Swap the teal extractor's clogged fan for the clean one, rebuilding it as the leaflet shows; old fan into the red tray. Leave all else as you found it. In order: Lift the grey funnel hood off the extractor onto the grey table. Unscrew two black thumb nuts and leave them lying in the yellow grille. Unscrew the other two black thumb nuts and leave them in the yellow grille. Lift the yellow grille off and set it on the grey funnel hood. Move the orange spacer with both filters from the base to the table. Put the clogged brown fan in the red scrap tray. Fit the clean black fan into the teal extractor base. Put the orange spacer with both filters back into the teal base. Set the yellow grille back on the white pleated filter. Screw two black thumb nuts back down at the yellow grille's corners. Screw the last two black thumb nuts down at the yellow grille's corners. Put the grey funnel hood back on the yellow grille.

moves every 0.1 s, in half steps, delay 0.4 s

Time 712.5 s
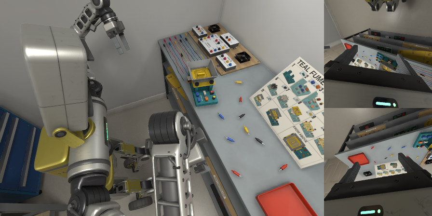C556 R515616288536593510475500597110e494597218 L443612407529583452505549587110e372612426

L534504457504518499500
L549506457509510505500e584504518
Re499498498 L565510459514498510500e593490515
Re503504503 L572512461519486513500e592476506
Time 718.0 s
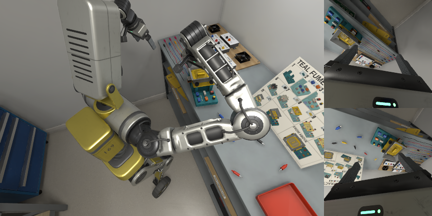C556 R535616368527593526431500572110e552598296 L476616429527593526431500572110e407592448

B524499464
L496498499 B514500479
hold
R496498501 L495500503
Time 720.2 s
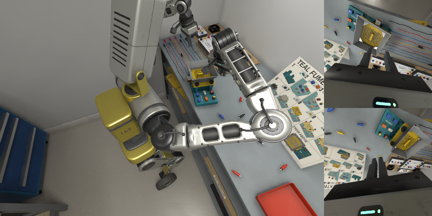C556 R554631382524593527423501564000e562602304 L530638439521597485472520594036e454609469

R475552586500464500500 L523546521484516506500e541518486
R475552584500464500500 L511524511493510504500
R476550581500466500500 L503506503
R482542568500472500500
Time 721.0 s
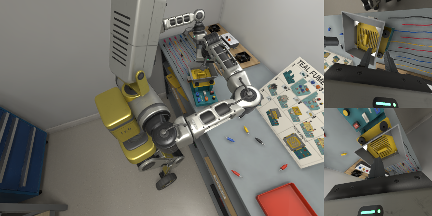C556 R543654420505594534401500515000e557615334 L540658447503591459491542591036e467619465

hold
hold
hold
hold
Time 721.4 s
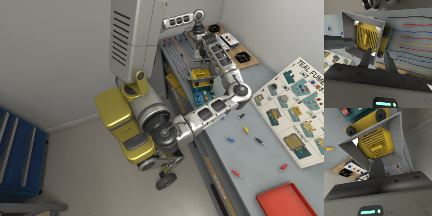C556 R542657425503594534400500507000e556617337 L540658447505591459491541591036e466619466

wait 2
R500520500 L502514494
R502542501 L501528488
R502554499 L502536486
R501554498 L502536484
R500540500 L502534484
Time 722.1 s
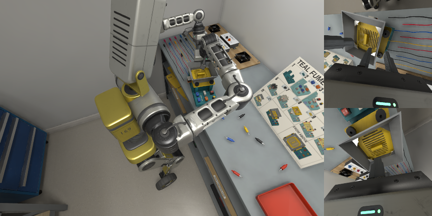C556 R542659425503594535400500507000e556618336 L540659447505591459491541591036e466619466

R500526500 L502530486
R500518500 L500518492
R501516498 L501506498
hold
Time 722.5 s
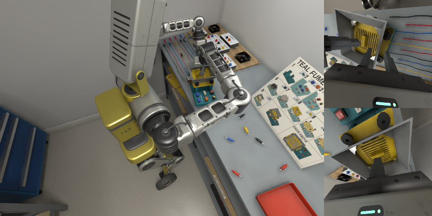C556 R542669425503594534400500507000e557624336 L541667443505591459491541591036e466623466

R500504500
L500500500500500500464
hold
hold
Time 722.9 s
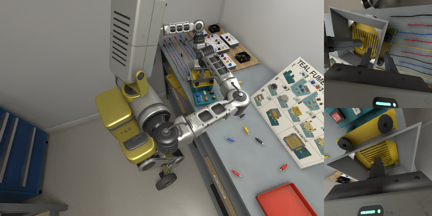C556 R543672425503594535400500507000e557625336 L541669442505591459491541591036e466624466

hold
hold
R500506500 L499496502
R500508500 L499492502
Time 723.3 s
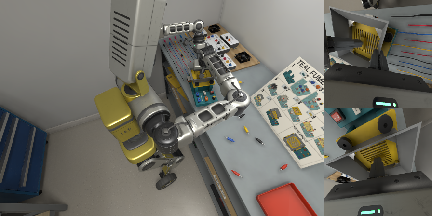C556 R543672425503594535400500507000e557625336 L541669442505591458491542590002e466624466

R500510500 L499488502
R500512500 L499486502
R500514500 L499492502
hold
hold
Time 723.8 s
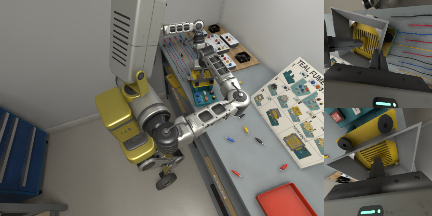C556 R543672425503594535400500507000e557625336 L541668442505590458491543590002e466624466

R501488496e502486501 L502490501
R502460494e501470498 L502478501
R503424490e501458496 L497472503
R504408486e500452492 L493476511
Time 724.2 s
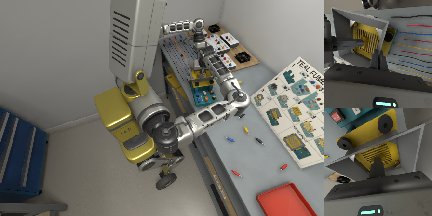C556 R543672425503594535400500507000e557625335 L540667442505591459491541591002e466623466

R508424486498504501500 L485484531498494499500e481490507
R510450486495510503500 L473494553498488501500e463490513
R512474485491520504500 L461498575498482499500
R515490483488530505533 L455500589498480499500
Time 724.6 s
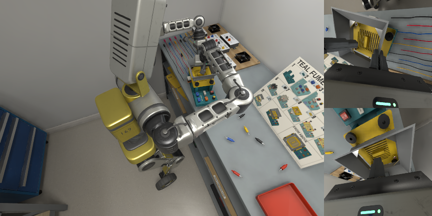C556 R543661423503594535400500507000e557620335 L540663443505591459491541591002e466622466

R515498483488534507500 L452500595498480499500
R517502482488534507500 L452500595498480499500
R518504480486534507500 L452500595498478499500
R516504477486534507500 L452506593498478499500e471498507
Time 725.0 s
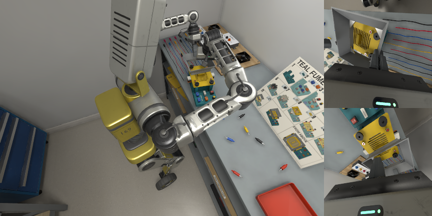C556 R546651419504596528402498522016e557612334 L532661459510591459480542588002e457621469

R518504478486534507500 L457528584499482502500e477502502
R520504480488534507500 L465552569500486500500
R518504480488534507500 L481580540500492500500
R516504479486534507500 L494592515
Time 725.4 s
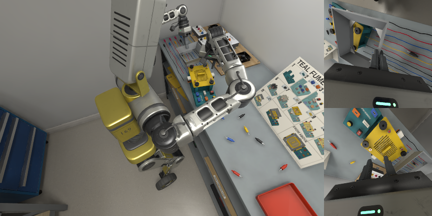C556 R549652415505598517412496547033e556611335 L522662480517590459466544583002e448622471

R516502479486534507500 L499576502
R513502481488532505500 L500552500
R509502488493518502500 L500532500
R503502497498506501500 L500524500
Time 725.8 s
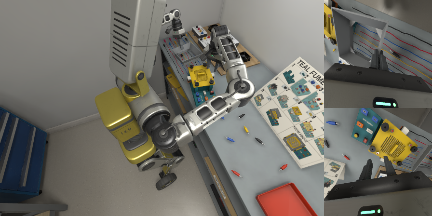C556 R553653410503600506427498569033e555610336 L517678490519590461460544581002e447627472

L500522500
L501520498
L501510498
L500504500500500500528
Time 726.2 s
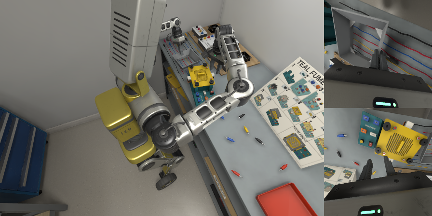C556 R556653408500600500439500579033e555611337 L517687490519590461460544581002e447631471

hold
hold
hold
hold
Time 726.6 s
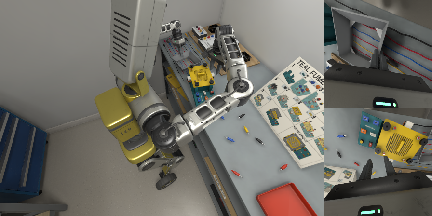C556 R555653408500600500439500579033e555611337 L517690490519590461460543581004e447632471

hold
R500516500 L495478509
R500536500 L491456516
R501558498 L491448518501502498500
R500568500 L491450516501508498500e508472502
R500560500e505524497 L493456511503520497500e511478499
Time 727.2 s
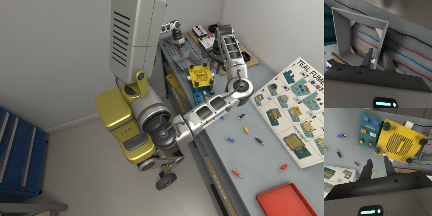C556 R555653408500600500439500579033e555611337 L517690490519590461460544581030e447632471

R500544500 L497464503503530495503e516484496
R500524500 L498470501503534495500
L498468499504536493500
L499468496504536493500
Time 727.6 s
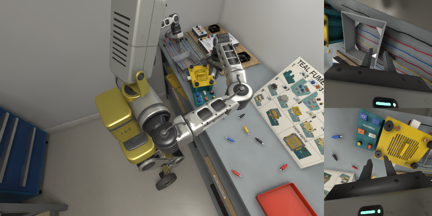C556 R555666408500600500439500579033e557618336 L515678494518590460465544583030e448627471

L500468494506536493500
L504472486506534493500
L506474479504534493500
L503484480503534495500
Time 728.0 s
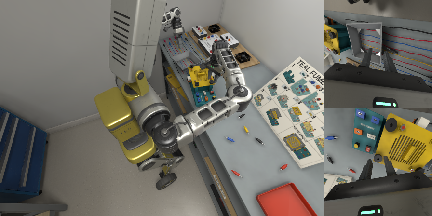C556 R555671408500600500439500579033e557619336 L514671494513590459490542590033e452624470

L502492484503534495500
L504496486504534493500
L504496485504536493500
L505498483504536493500
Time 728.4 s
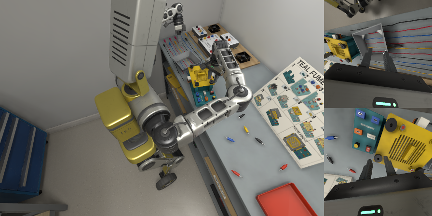C556 R555671408500600500439500579033e557619336 L515665491506591460516539591033e454622470

L506500479504536493500
L505500474504536493500e496494499
L505500472504534493500e496492501
L507500475504534493500
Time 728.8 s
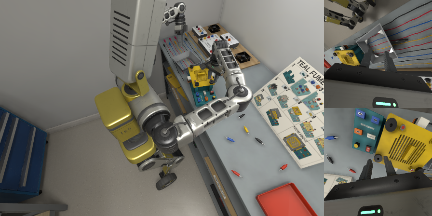C556 R555670408500600500439500579033e557619336 L516664487500592462542534584033e455621470

L507502473504536493500
L507504473506536493500
L509500473504534493500
L507500473504534493500
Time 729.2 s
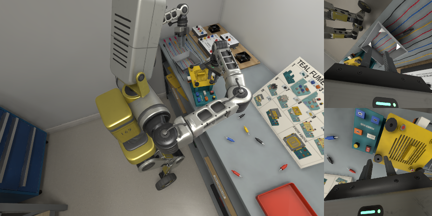C556 R555670408500600500439500579033e557619336 L517664482496594466565529570033e455620470

L507502473504536493500
L509502473504536493500
L509500473503534495500
L509500473503534495500
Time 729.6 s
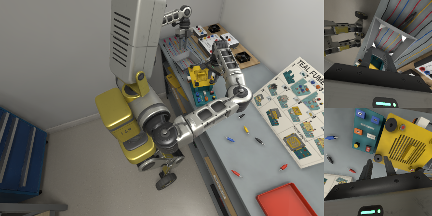C556 R555670408500600500439500579033e557619336 L519664476492595471583522551033e455621470

L507502473504536493500
L507502473504536493500e498496499
L509500475504534493500e502490499
L509502473504534493500e502494499
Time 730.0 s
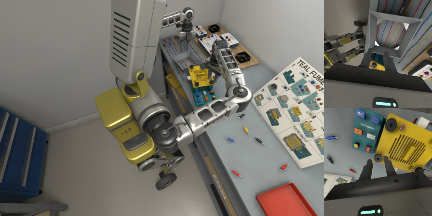C556 R555670408500600500439500579033e557619336 L520665470490597476595517527033e456621469

L509502473506536493500e502504499
L511500474504536493500e507500498
L509500473504536493500
L509500473504534493500
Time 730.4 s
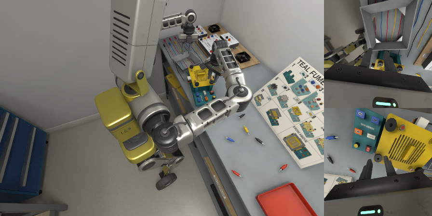C556 R555671408500600500439500579033e557619336 L522665464489598482599511501033e457620469

L509500473504534493500
L509502473504536493500
L511502474504536493500
L512500472504536493500
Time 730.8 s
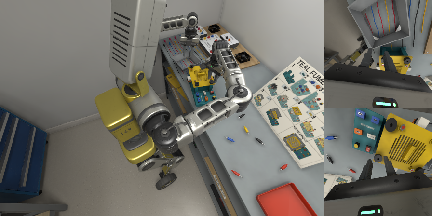C556 R555671408500600500439500579033e557619336 L524665458491599489596506473033e458620469

L509500473504534493500
L509502475504534493500
L508502479504534493500
L509502482503532495500
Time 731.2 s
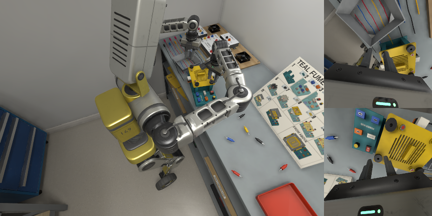C556 R555670408500600500439500579033e557619336 L527665452494600494586502448033e460621468

L507506483503528495500
L506520485503516497500
L503532488e500506500
L502524492
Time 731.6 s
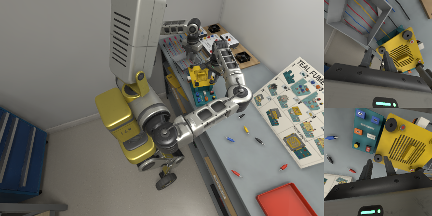C556 R555670408500600500439500579033e557619336 L528666447499600498569500428033e461621468

L501506498500500500500
hold
L500500500
hold
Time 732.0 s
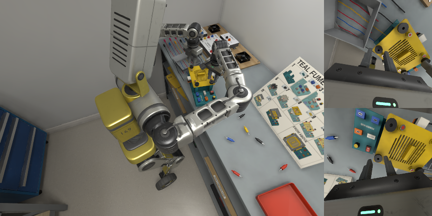C556 R555671408500600500439500579033e557619336 L529670444500600500562500421033e462622468

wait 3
R500508500 L500514500
R500514500 L500526500
R500518500 L500520500
R500516500
hold
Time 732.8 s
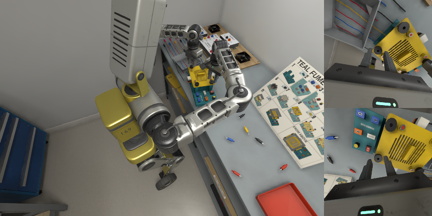C556 R555671408500600500439500579033e557619336 L530672444500600500561500421033e462623468

R500502500 L500500500
L500500500500500500467
hold
hold
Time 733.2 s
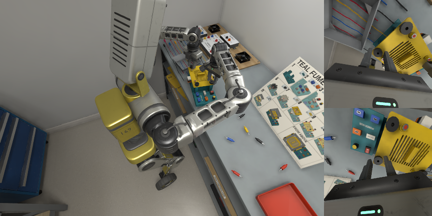C556 R555674408500600500439500579033e557621336 L530674444500600500562500421033e461624468

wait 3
R500500500500500500467 L500500500500496500500
L500500500500470500500
R500500500500494500500 L500500500500440500500
R500500500500468500500 L500500500500428500500
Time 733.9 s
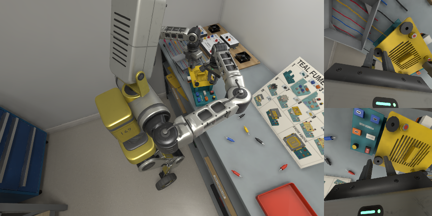C556 R555674408500600500439500579033e557621336 L530674444500600500562500421024e461624468

R500500500500440500500 L500500500500426500500
R500500500500428500500e500496500 L500500500500426500500e500496500
R500500500500428500500 L500500500500428500500
R500500500500428500500 L500500500500428500500
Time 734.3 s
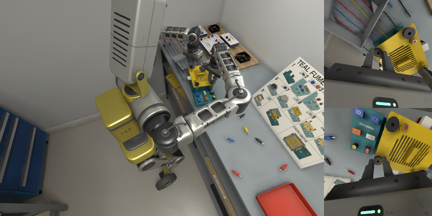C556 R555674408500600500435500576024e557621336 L530674444500600500582500443024e462624468

R500500500500426500500 L500500500500428500500
R500500500500426500500 L500500500500426500500
R500500500500428500500 L500500500500426500500e499496502
R500500500500428500500 L500500500500428500500
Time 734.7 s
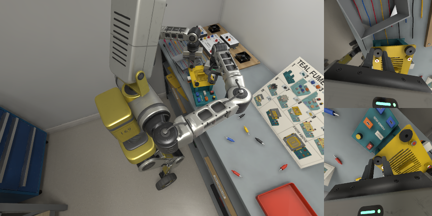C556 R555674408500600500405500533024e557621336 L530674444500600500600500494024e462624468

R500500500500426500500e499496502 L500500500500432500500
R500500500500426500500 L500500500500458500500
R500500500500432500500 L500500500500486500500
R500500500500458500500
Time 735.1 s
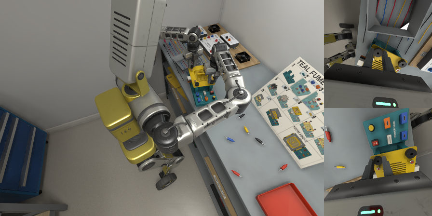C556 R555674408500600500403500478024e557622336 L530674444500600500588500548024e462624468

hold
hold
hold
hold
